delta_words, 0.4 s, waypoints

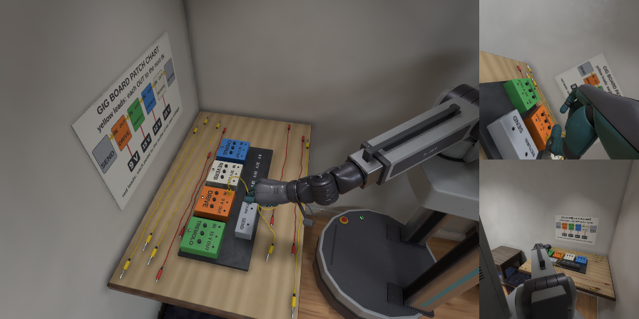R 36 725 502, -39 85 36, -92 -39 -9, 9, tips 17 28 104, 18 68 105, 6 36 87, -8 31 79, -18 33 71. Base. Camera 902, -1 72 69, 100 1 0

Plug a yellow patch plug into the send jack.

R right 43 down 62 near 40 tipnear 26 cw 5 tipright 6 close 1t500500500i500500500m500500500r500500500l500500500
